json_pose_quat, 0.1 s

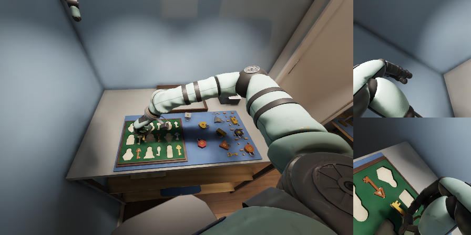R 458 -29 73, -1 -1 -100, 23 97 -1, 0, tips 15 30 91, 16 42 91, 6 37 54. L 479 27 515, 13 15 -98, -98 -10 -15, 81, tips 13 10 103, 18 -89 104, 3 -90 105. Base. Head -22 45. Camera 110 -32 564, 60 -27 -76, -38 -93 3
{"right": {"position": [0.458, -0.029, 0.073], "rotation": [0.006, -0.117, -0.993, 0.004], "gripper": 0.000, "thumb": [0.015, 0.030, 0.091], "index": [0.016, 0.042, 0.091], "middle": [0.006, 0.037, 0.054]}, "left": {"position": [0.479, 0.027, 0.515], "rotation": [0.099, -0.743, 0.662, 0.000], "gripper": 0.081, "thumb": [0.013, 0.010, 0.103], "index": [0.018, -0.089, 0.104], "middle": [0.003, -0.090, 0.105]}, "base": [0.000, 0.000, 0.000], "head": [-0.388, 0.780]}

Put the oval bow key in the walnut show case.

{"right": {"position": [0.472, -0.008, 0.056], "rotation": [0.001, -0.177, -0.984, 0.000], "thumb": [0.015, 0.034, 0.089], "index": [0.016, 0.040, 0.091], "middle": [0.006, 0.038, 0.054]}, "left": {"position": [0.479, 0.028, 0.515], "rotation": [0.098, -0.743, 0.662, 0.000]}}
